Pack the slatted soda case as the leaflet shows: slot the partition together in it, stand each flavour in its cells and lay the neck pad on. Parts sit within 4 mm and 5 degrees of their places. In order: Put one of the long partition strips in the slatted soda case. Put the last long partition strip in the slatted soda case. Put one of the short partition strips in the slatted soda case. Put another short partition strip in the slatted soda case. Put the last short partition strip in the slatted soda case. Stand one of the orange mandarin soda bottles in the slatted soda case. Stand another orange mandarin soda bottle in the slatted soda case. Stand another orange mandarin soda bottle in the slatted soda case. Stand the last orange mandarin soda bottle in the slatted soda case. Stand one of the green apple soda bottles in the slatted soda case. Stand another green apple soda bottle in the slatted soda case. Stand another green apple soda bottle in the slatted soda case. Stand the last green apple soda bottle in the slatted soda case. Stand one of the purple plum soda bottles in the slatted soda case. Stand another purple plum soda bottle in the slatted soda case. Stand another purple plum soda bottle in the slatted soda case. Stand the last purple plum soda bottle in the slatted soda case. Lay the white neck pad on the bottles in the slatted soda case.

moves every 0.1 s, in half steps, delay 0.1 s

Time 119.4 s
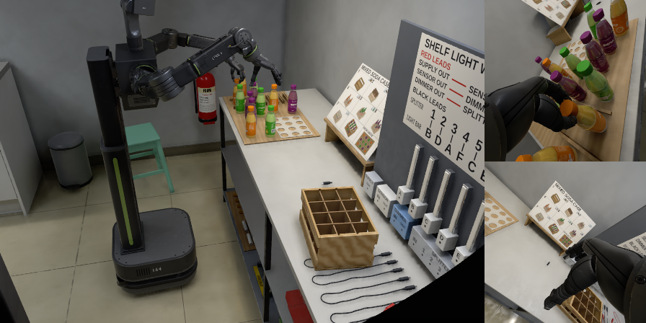C532 R520639614500600500597500524081t513490603i518589604m503590605r489590602l476588586e436626579 L492710811500600500410499543024t513480604i520442605m505443605r492467550l483467545e399652818

L498440499r500499498l500500498
L500410497t501490497i499506498m500505498e496466499
L499386494500498500500t501489497i499507498l499499499e500458500
L501376493500496500500t501488497m500506498r499499499e504456498
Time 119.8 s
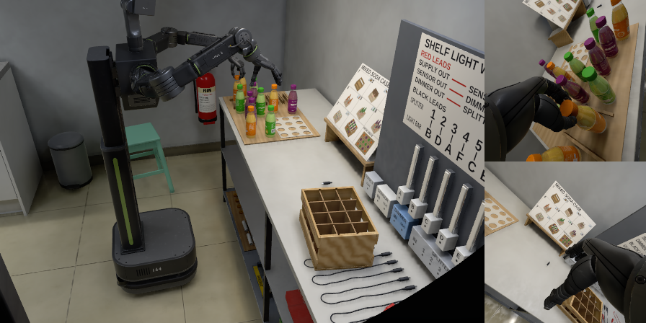C532 R520639614500600500597500524081t513490603i518589604m503590605r489590602l476588586e436626578 L492700811500600500410500543024t512479604i520443605m505443605r492466548l482466543e398647819

L504374488500494500500t501487497i499507498m500506498e507458495
L508376483500490500500l500499499e509456492
L514384476498486499500
L518394468498482499500
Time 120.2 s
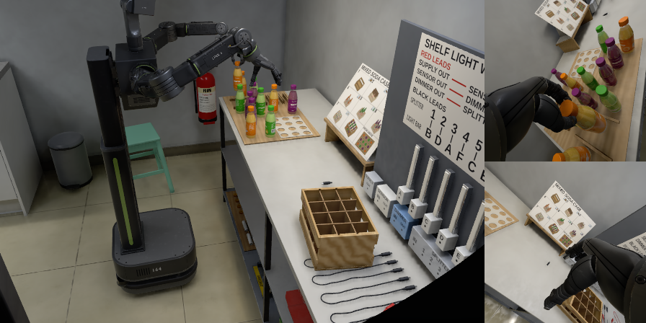C532 R520639614500600500597500524081t513490603i518589604m503590605r489590602l476588586e436626579 L493679809500600500408500539023t512479604i520443605m505444605r491465547l481465543e399640818

L522416464500480500500r500499499
L519440464500482500500
L514464473500486500500
L507482485
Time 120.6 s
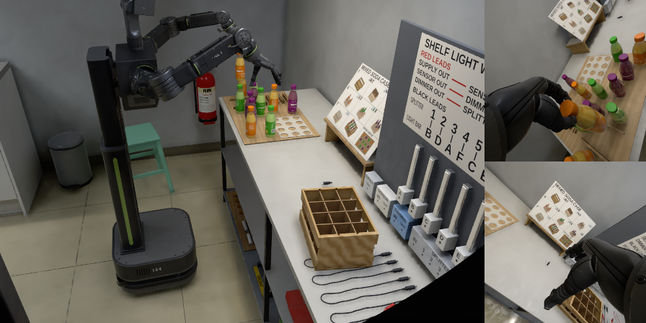C532 R520639614500600500597500524081t513490603i518589604m503590605r489590602l476588586e436626579 L497666803500600500404500529023t512479604i520443605m505444605r491464547l481465542e402635816

hold
hold
hold
B501499498
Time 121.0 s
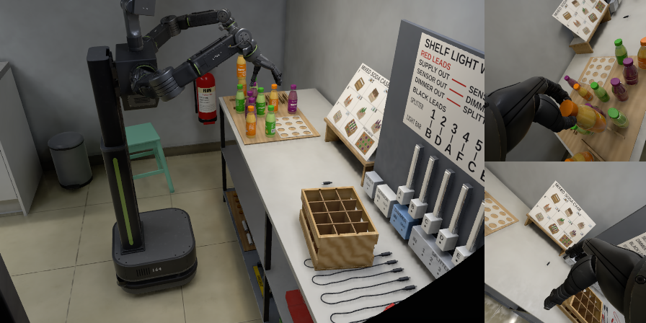C532 R520639614500600500597500524081t513490603i518589604m503590605r489590602l476588586e436626578 L498665802500600500404500527023t512479604i520443605m505444605r491464547l481465542e403635816

B504496492
B509492483
B514488473
B518484464
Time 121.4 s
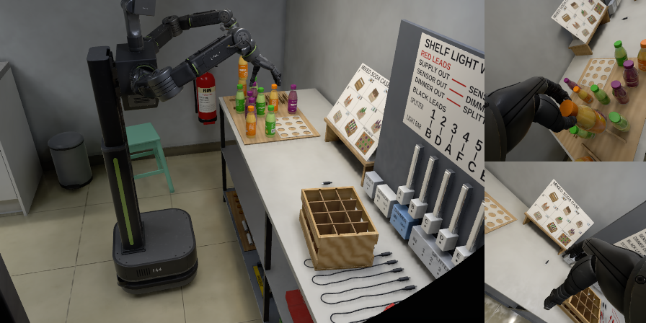C532 R520638608500600500598500521081t513490603i518589604m503590605r489590602l476588586e435626574 L503665797500600500405500530023t512479604i520443605m505444605r491464547l481465542e412635812

B522479456
B525475448
B529471440
B532468434
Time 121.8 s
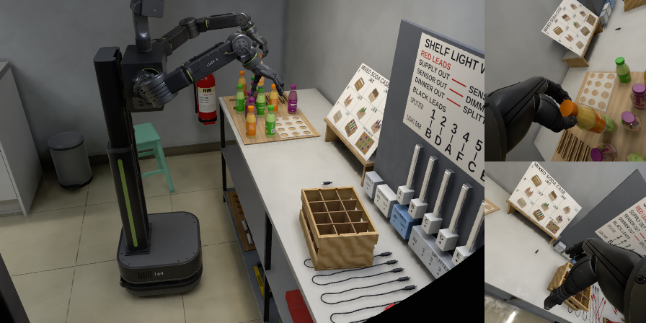C532 R519639582500600500600500508081t513490603i518589604m503590605r489590602l476588586e429626558 L529665771500600500410500543023t512479604i520443605m505444605r491464547l481465542e442635797

B535466429
B536463424
Lt502487497 B538461420
B539460417
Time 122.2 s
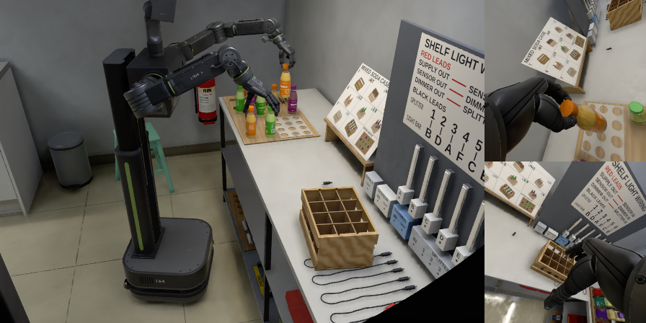C532 R511639542500600500599500486081t513490603i518589604m503590605r489590602l476588586e417626537 L560665725500600500421500561023t512479604i520443605m505444605r491464547l481465542e482635768

B540459415
B540458415
B540459416
B540460417
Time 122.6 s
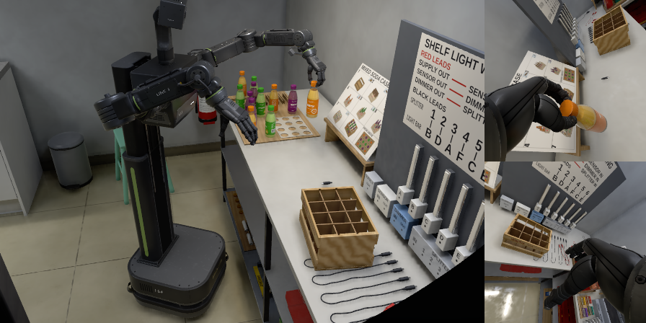C532 R490639499500600500593500463081t513490603i518589604m503590605r489590602l476588586e398626517 L583665664500600500438500578023t513479604i520443605m505444605r491464547l481465542e517635725

B539461420
B537463424
B534466428
B531468433
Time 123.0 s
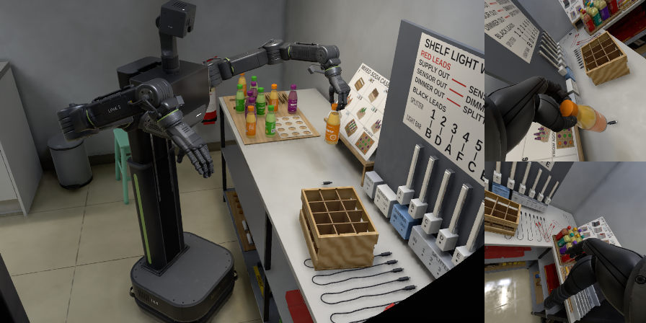C532 R462639464500600500582500442081t513490603i518589604m503590605r489590602l476588586e377626504 L590665604500600500458500591023t513479604i520443605m505444605r491464547l481465542e540635680

B529471440
B526475448
B522480456
B517483464
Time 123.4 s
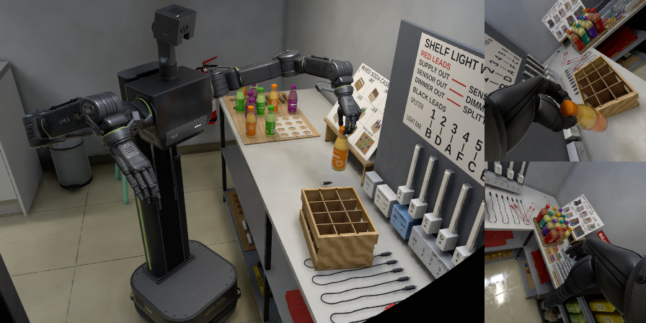C532 R436639443500600500571500429081t513490603i518589604m503590605r489590602l476588586e361626497 L586665560500600500473500596023t513479604i520443605m505444605r491464547l481465542e549635646

B513487473
B509492482
hold
hold
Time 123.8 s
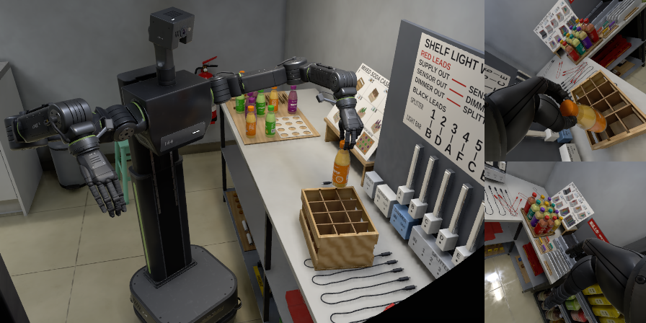C532 R424639436500600500566500425081t513490603i518589604m503590605r489590602l476588586e355626496 L582665541500600500480500598023t513479604i520443605m505444605r491464547l481465542e551635633

hold
hold
hold
hold
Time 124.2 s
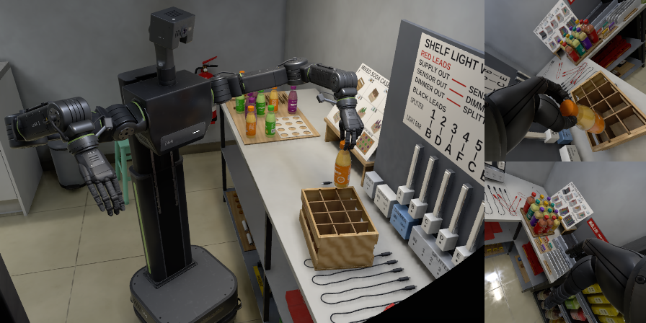C532 R425638437500600500566500425081t513490603i518589604m503590605r489590602l476588586e355626495 L583665543500600500480500598023t513479604i520443605m505444605r491464547l481465542e551635633

hold
hold
hold
L509498508
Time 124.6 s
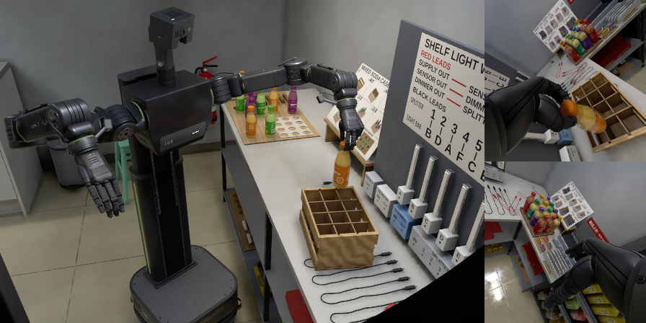C532 R425639436500600500566500425081t513490603i518589604m503590605r489590602l476588586e355626495 L582665542500600500480500598023t513479604i520443605m505444605r491464547l481465542e551635633

L520498511
L534498515
L542496518503500500500
L539496519
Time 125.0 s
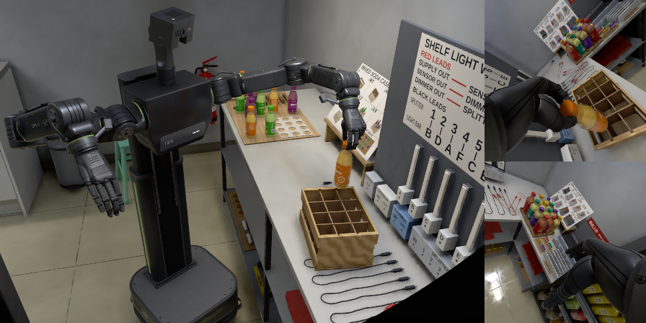C532 R425639436500600500566500425081t513490603i518589604m503590605r489590602l476588586e355626495 L587665544500600500480500598023t513479604i520443605m505444605r491464547l481465542e551635632

L530496514
L515498510
L506496505
hold
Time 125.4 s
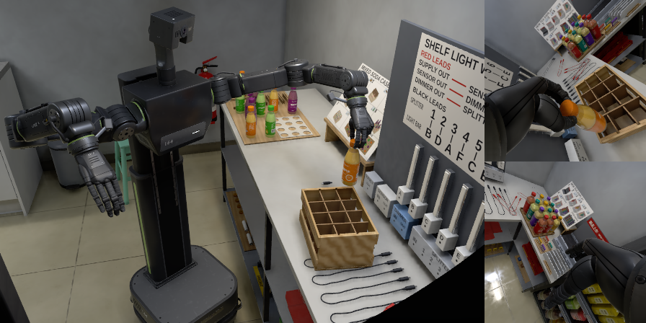C532 R425639436500600500566500425081t513490603i518589604m503590605r489590602l476588586e355626495 L592665546500600501480499598023t513479604i520443605m505444605r491464547l481465542e552636631

hold
hold
Lt501487497i498508498m500506498
L497498503
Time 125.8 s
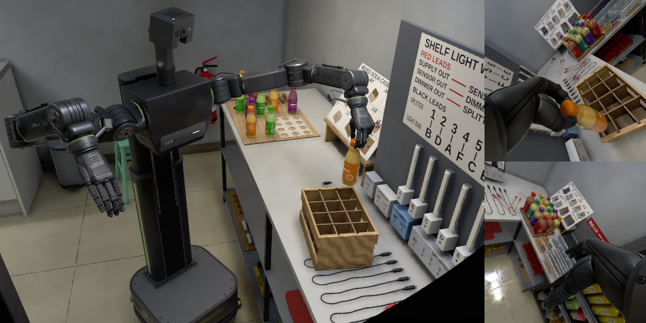C532 R425639436500600500566500425081t513490603i518589604m503590605r489590602l476588586e355626495 L592665546500600501480499598023t513479604i520443605m505444605r491464547l481465542e552636631

L497504503
L497516503
L499534502
L499552502
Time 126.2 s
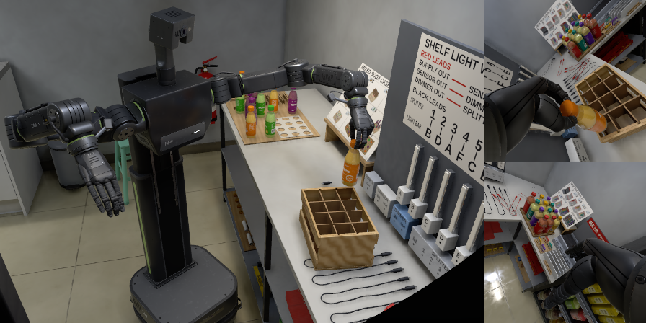C532 R425639436500600500566500425081t513490603i518589604m503590605r489590602l476588586e355626495 L592667546500600501480499598023t513480604i520443605m505444605r491464547l481465542e552637631

L499562502
L499564502
L499556502e502514501
L499542502
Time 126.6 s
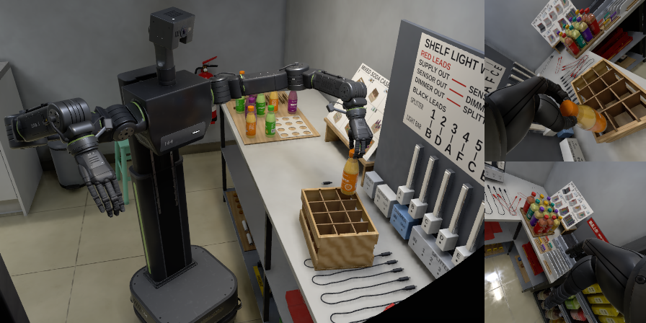C532 R425639436500600500566500425081t513490603i518589604m503590605r489590602l476588586e355626495 L592677545500600501480499598023t513480604i520443605m505444605r491464547l481465542e552641632

L497526503
L497512503
hold
hold
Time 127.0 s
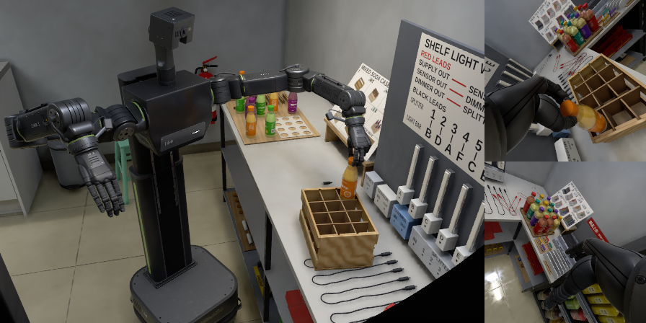C532 R425639436500600500566500425081t513490603i518589604m503590605r489590602l476588586e355626495 L592682546500600501480499598023t513480604i520443605m505444605r491464547l481465542e552641633

hold
Lt500487497i499507499
hold
hold
hold
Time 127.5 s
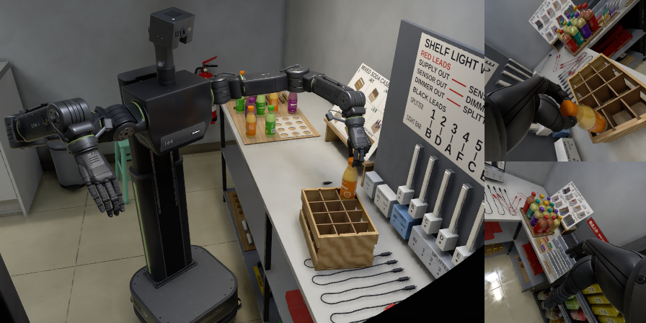C532 R425639436500600500566500425081t513490603i518589604m503590605r489590602l476588586e355626495 L592682545500600501480499598023t512480604i520443606m505444605r491464547l481465542e552641633

hold
hold
L496496502
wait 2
L499496502
hold
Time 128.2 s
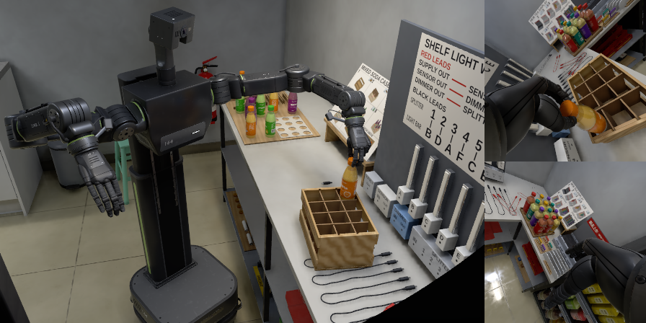C532 R425639436500600500566500425081t513490603i518589604m503590605r489590602l476588586e355626495 L592682545500600501480499598023t512480604i520443606m505444605r491464547l481465542e552641633

L499502502
L499524502
L499552502
L499582502
L497598503
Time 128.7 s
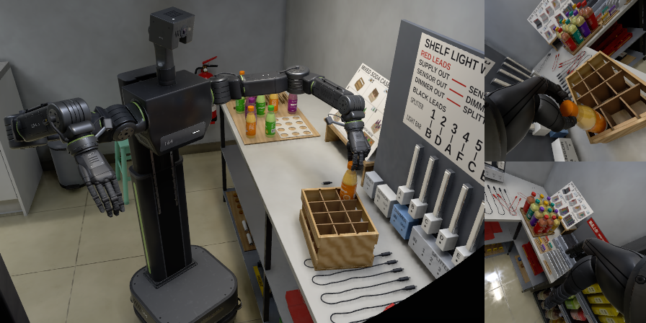C532 R425639436500600500566500425081t513490603i518589604m503590605r489590602l476588586e355626495 L592690545500600501480499598023t512480604i520443606m505444605r491464547l481465542e553644633

L497602503
L497594503
L499576502e502524488
L499556502
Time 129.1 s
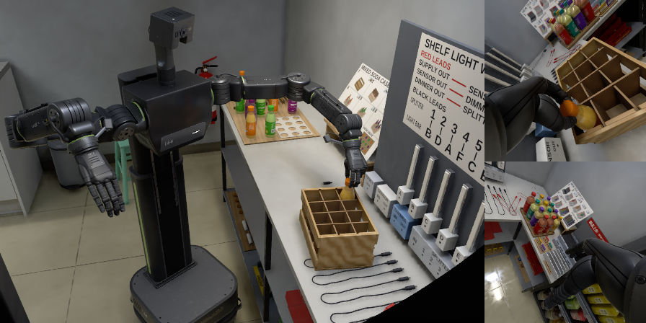C532 R425639436500600500566500425081t513490603i518589604m503590605r489590602l476588586e355626495 L592707545499600501480499598023t512480604i520443606m505444605r491464547l481465542e553651632

L499532502
hold
L497504503501500498500
hold
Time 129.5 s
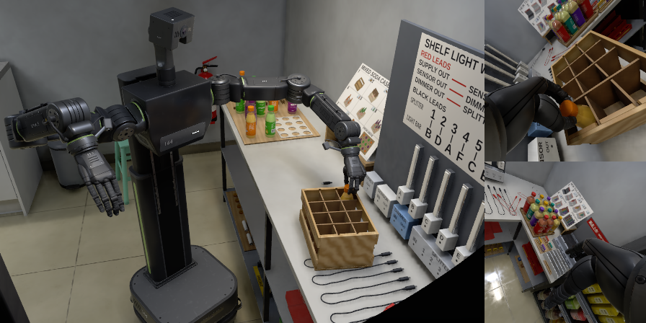C532 R425639437500600500566500425081t513490603i518589604m503590605r489590602l476588586e355626495 L592710545500600501480499598023t512480604i519443606m505444605r491464547l481465542e553651631

hold
L499506502t501490498i499505499m500504499
L497504503t500497500i500502500m500501500
Lt500501500i500499500m500499500
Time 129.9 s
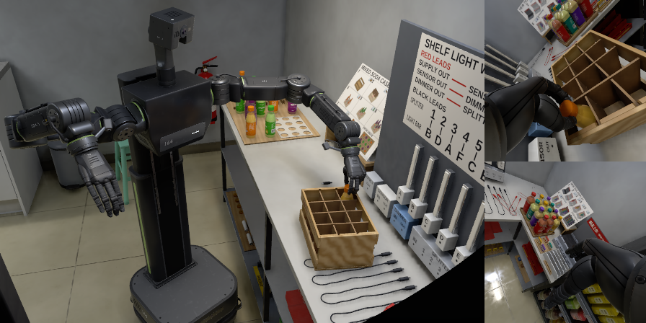C532 R425639436500600500566500425081t513490603i518589604m503590605r489590602l476588586e355626495 L592710545501600501480499598024t512480604i519443606m505444605r491464547l481465542e553651631

Lt500501500i500498500m500498500
Lt500501500i500497500m500498500
L499500502t500502500i500497500m500497500
Lt500505500i500494500m500494500r500501501l500500501
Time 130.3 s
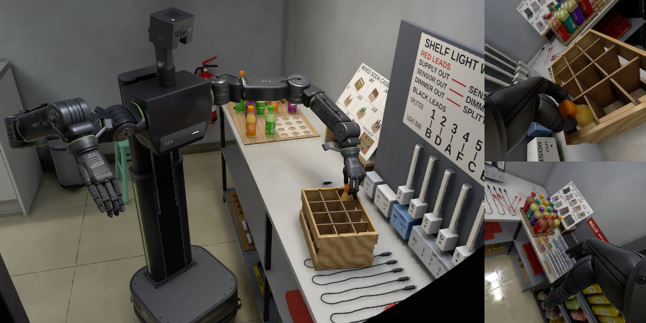C532 R425639436500600500566500425081t513490603i518589604m503590605r489590602l476588586e355626495 L592711545500600502480498598029t512483605i520440606m505442605r491464547l481465542e553652631

Lt501512499i500489499m500489500l501502502
Lt501510500i500490500m500489501r500500504l500501503
Lt501506500m500493500r500501504l501502505
Lt500501500m500497500r500501506l500501503
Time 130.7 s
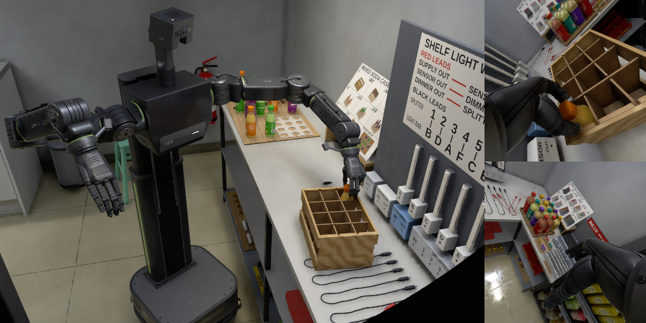C532 R425639436500600500566500425081t513490603i518589604m503590605r489590602l476588586e355626495 L592711545500600502480498598050t512493604i520430606m505430606r491465550l482466545e553652631

Lt500499500l500500501
Lr500500504l500500501
L499496502r500500502
L499490504
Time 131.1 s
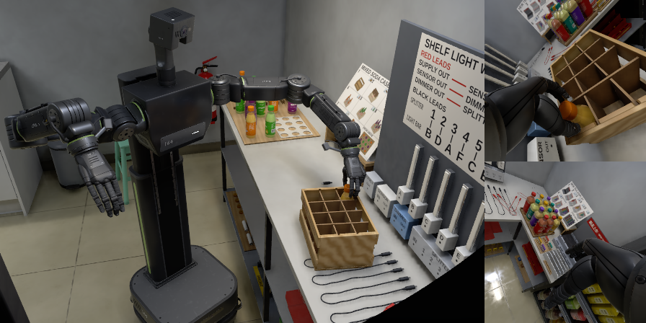C532 R425639436500600500566500425081t513490603i518589604m503590605r489590602l476588586e355626495 L592711545500600502480498598050t512492604i520429606m505430605r492466555l482467548e553651631

L499470514500502500500l500500501
L496450530500508500500l500500501
L494442562499516502500l500500501
L492448586499522502500l501500501
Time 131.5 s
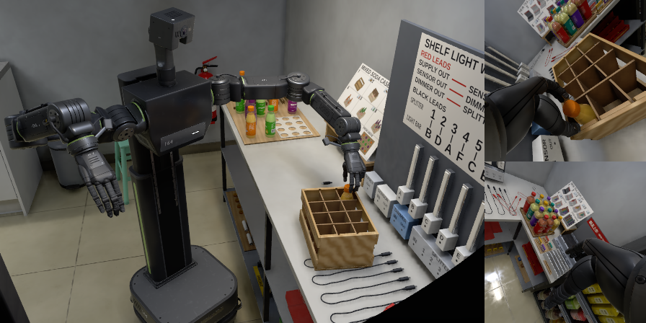C532 R425639436500600500566500425081t513490603i518589604m503590605r489590602l476588586e355626495 L592704549500600502484499599050t512492604i520429606m505430605r492466555l482467549e552650636

L492466596499524502500
L494480585499522502500l501500501
L495492555499514502500
L496498527
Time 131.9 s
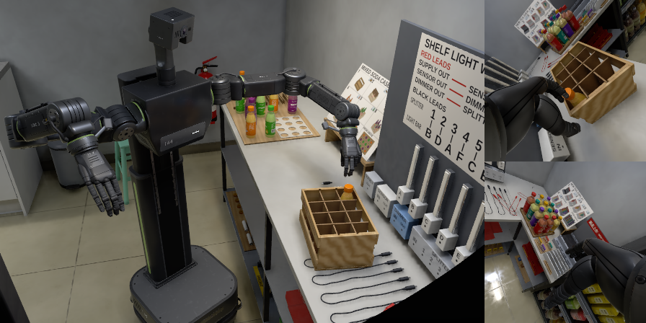C532 R425639437500600500566500425081t513490603i518589604m503590605r489590602l476588586e355626495 L591700564500600500496500600050t512492604i520429606m505430605r492466555l482467550e550650647

hold
hold
hold
B499500501
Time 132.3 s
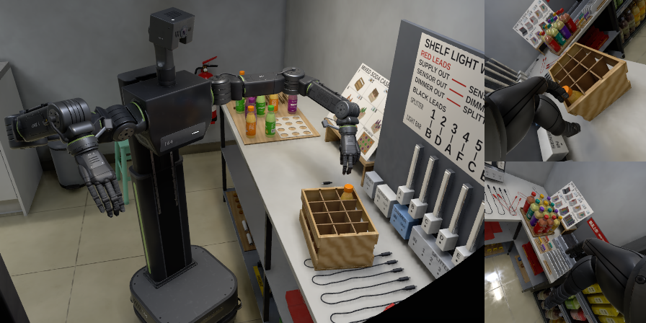C532 R425639436500600500566500425081t513490603i518589604m503590605r489590602l476588586e355626495 L590700565500600500497499600050t512492604i520429606m505430605r492466555l482467550e550650648

B495504507
B488509520
B479516535
L501498511 B469522548
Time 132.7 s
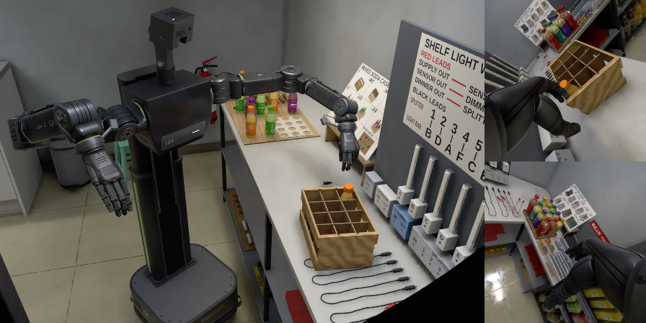C532 R433640441500600501570500428081t513490603i518589604m503590605r489590602l476588586e360626498 L591700578500600501492499600050t512492604i520429606m505430605r492466555l482467550e546650661

B461527559
B456530568
B453532573
B451533576
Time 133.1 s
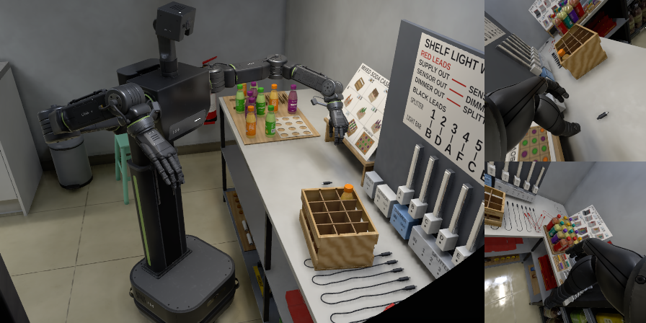C532 R460638469500600500582500443081t513490603i518589604m503590605r489590602l476588586e378626509 L590700633500600500473500596050t512492604i520429606m505430605r492466555l482467550e530650704

B451532576
B453531572
B458529565
B465525555
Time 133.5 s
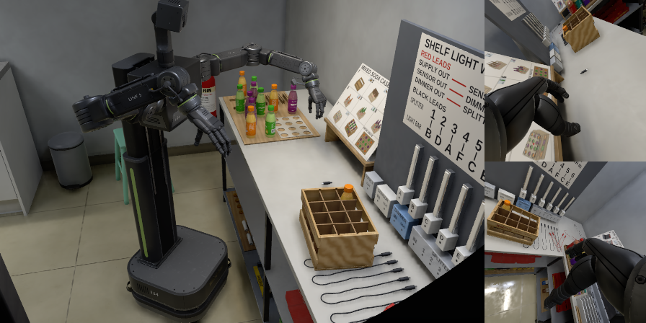C532 R483638502500600500592500461081t513490603i518589604m503590605r489590602l476588586e395626524 L576700690500600500454500589050t512492604i520429606m505430605r492466555l482467550e503650746

B473519544
B481513530
B490507515
B496506509
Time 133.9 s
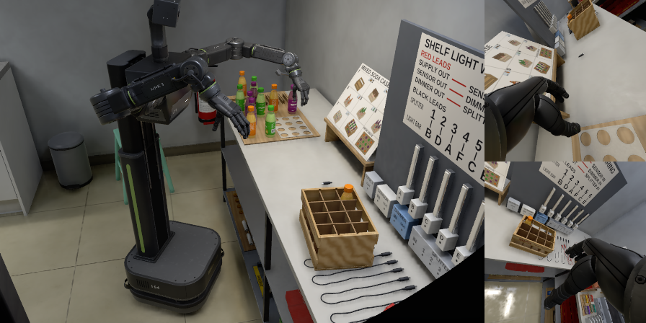C532 R491638519500600500595500470081t513490603i518589604m503590605r489590602l476588586e402626532 L566700714500600500445500584050t512492604i520429606m505430605r492466555l482467550e488650763

B496512516
B491522530
B485532544
B480541556
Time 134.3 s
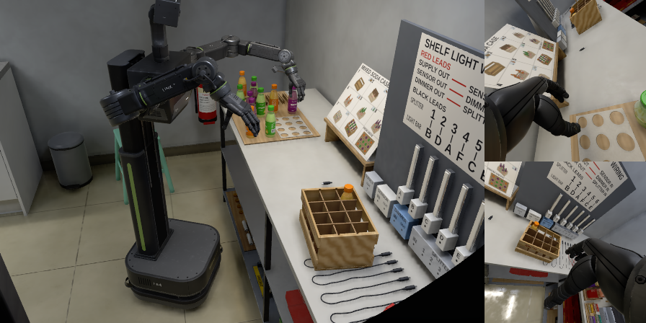C532 R502640532500600501597500477081t513490603i518589604m503590605r489590602l476588586e411626541 L561700733499600501439499579050t512492604i520429606m505430605r492466555l482467550e478650779

B477549566
B474553572
B473555575
B473554576
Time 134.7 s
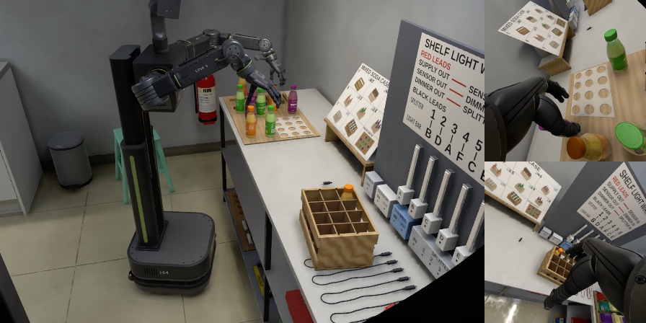C532 R521639580500600500600500498081t513490603i518589604m503590605r489590602l476588586e430626568 L538700788499600500424499565050t512492604i520429606m505430605r492466555l482467550e448650814

B474552573
B476548567
B480543558
B484534547
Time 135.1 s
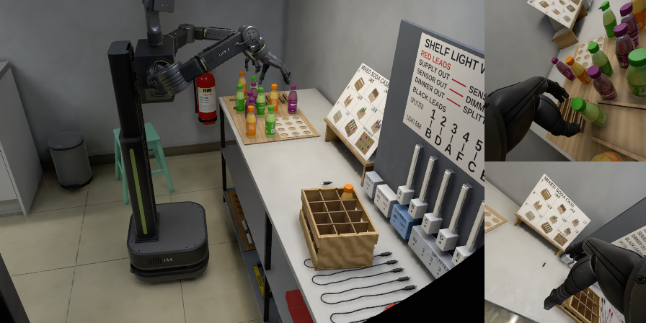C532 R529638627500600500598500517081t513490603i518589604m503590605r489590602l476588586e443626597 L505700835500600500413500549050t512492604i520429606m505430605r492466555l482467550e413650842

B489524533
B494513518
hold
hold
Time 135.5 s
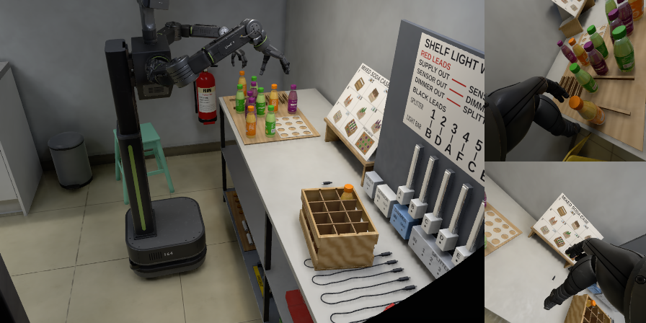C532 R531638642500600500597500524081t513490603i518589604m503590605r489590602l476588586e446626607 L493700848500600500410500543050t512492604i520429606m505430605r492466555l482467550e400650849

hold
hold
hold
hold
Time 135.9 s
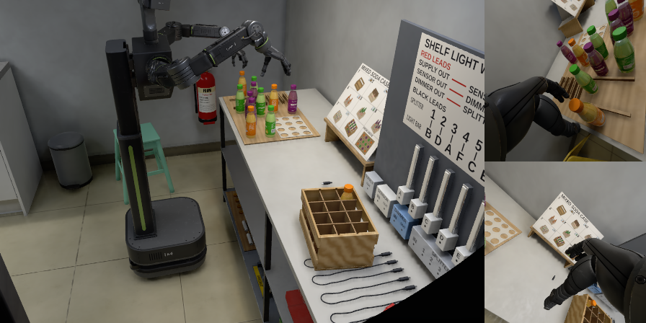C532 R531639641500600500597500523081t513490603i518589604m503590605r489590602l476588586e446626606 L493700847499600500410499544050t512492604i520429606m505430605r492466555l482467550e400650849

hold
hold
L513508487t500497500i500502500m500503500
L526518480i500500499m500501500
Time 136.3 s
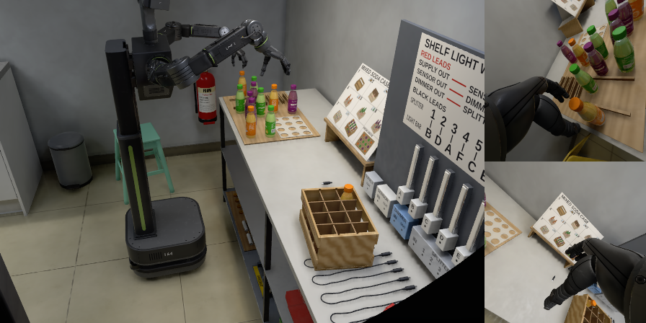C532 R531639641500600500597500523081t513490603i518589604m503590605r489590602l476588586e446626606 L494700847499600500410500544049t512492604i520429606m505430605r492466555l482467550e401650849

L528532479t501492500i500502500m500503500r500500499l500500499
L521540483t500498500i500503500r500500501l500500501
L509544492t500496500m500503500r500500499l500501500
L503540497t500502500m500501500r500500501l500500501
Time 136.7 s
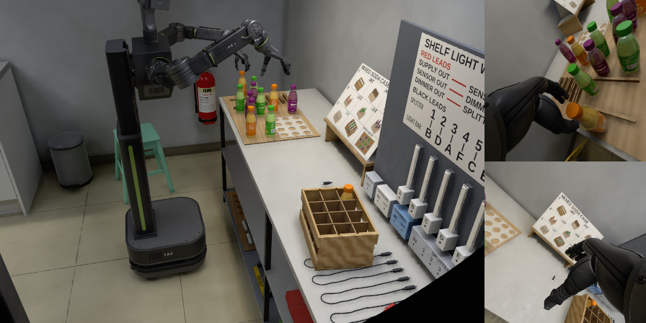C532 R531639641500600500597500523081t513490603i518589604m503590605r489590602l476588586e446626606 L498707844499600500410499544041t513487604i520432605m505433605r492466555l482467550e406652848

L498526499
Lt500502500m500499500
hold
hold
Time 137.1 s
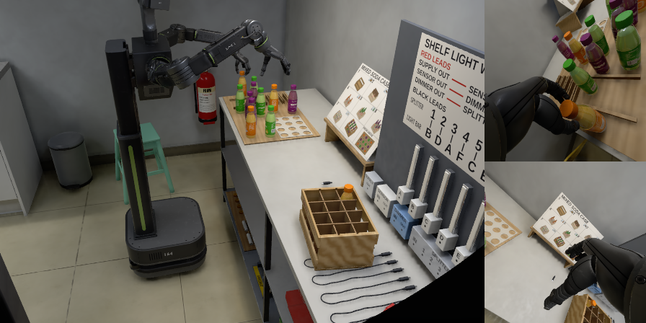C532 R531639641500600500597500523081t513490603i518589604m503590605r489590602l476588586e446626606 L498710844499600500410499544043t513488604i520433605m505433605r492466556l482467550e406653848

Lt500497500i500503500m500503500
Lt500495500i500505500m500505500
Li500505500m500505500
Lt500495500i500505500m500505500
L497500500t500496500i500506500m500505500
